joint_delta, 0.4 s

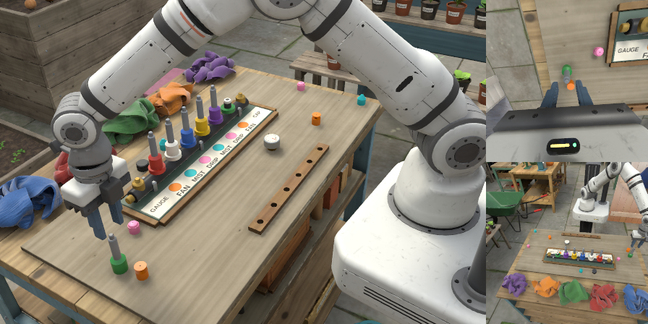R joints -43 41 87 0 52 36, 502 411 132, -1 0 -100, 12 -99 0, 34. Torso joints 537. Base. Camera -104 746 752, 51 -61 -61, -78 -62 -4

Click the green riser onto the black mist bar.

R500502502501495499500 B500500500
